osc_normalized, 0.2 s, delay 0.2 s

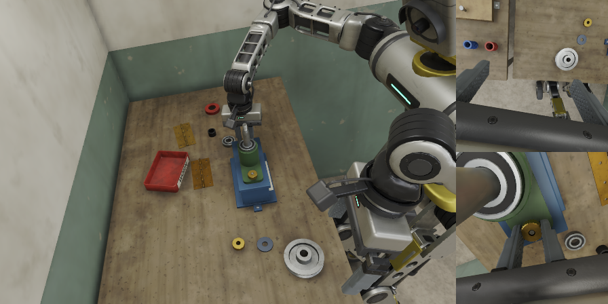R 424 -236 893, 0 3 -100, 95 -32 -1, 24. L 387 309 1168, 27 -7 -96, -26 -97 0, 110. Base. Camera 543 540 1648, -5 -70 -71, -97 21 -14

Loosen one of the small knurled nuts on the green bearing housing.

[0.000, 0.000, 0.000, 0.000, 0.000, 0.000, 0.36, 0.000, 0.000, 0.000, 0.000, 0.000, 0.000, -1.00, 0.000, 0.000, 0.000]
